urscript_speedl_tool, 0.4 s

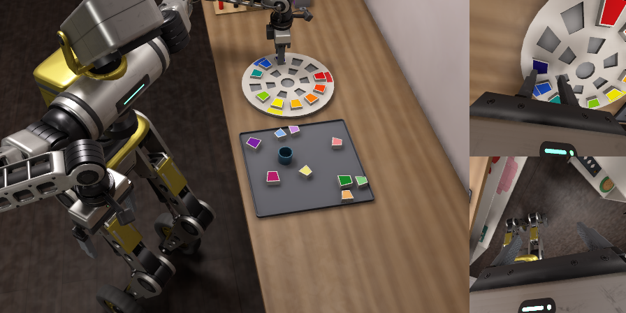R -262 880 531, 0 100 0, -52 0 -85, 110. L 117 1114 1307, 0 100 0, 5 0 -100, 41. Base. Camera 1172, -2 78 63, 100 3 0

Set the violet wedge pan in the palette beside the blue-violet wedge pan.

speedl(in_tool([0.000, 0.000, 0.000, 0.00, 0.00, 0.00]), a=5) # right
rq_move(0) # right
speedl(in_tool([-0.072, 0.242, -0.015, 0.00, 0.01, 1.54]), a=5) # left
rq_move(159) # left
set_base([0.000, 0.000, 0.000])
